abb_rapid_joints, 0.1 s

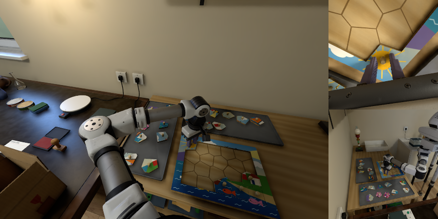R joints -53 91 88 117 88 91 74, 673 -46 32, 0 0 -100, -66 75 0, 27. Torso joints 556. Base. Camera 255 15 560, 77 14 -62, 18 -98 0
MoveAbsJ [-52.6,91.3,88.0,117.1,87.8,91.2,74.1], vmax, fine, tool0;
g_MoveTo 27.2;
Set_torso [556.4];
Set_base [0.0,0.0,0.0];

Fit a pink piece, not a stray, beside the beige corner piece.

MoveAbsJ [-52.7,93.0,85.4,116.2,85.2,92.7,75.0], vmax, fine, tool0;
Set_base [-0.1,-0.1,0.0];
